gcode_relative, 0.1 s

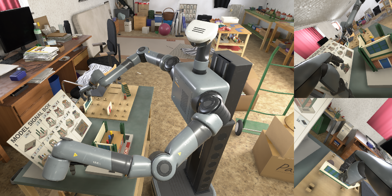R 651 -431 93, 1 0 -100, 94 -35 1, 1, tips 17 38 124, 24 55 125, 6 56 124, -13 40 58. L 683 127 154, 3 -27 -96, -13 95 -27, 96, tips 17 13 122, 29 -106 123, 6 -107 125, -18 -107 121. Base. Camera 475 682 829, -20 -80 -57, -97 23 1

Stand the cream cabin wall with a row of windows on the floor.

T1 G91 G1 X-0.9 Y1.1 Z6.3 A0.0 B0.0 C0.0 S0.0
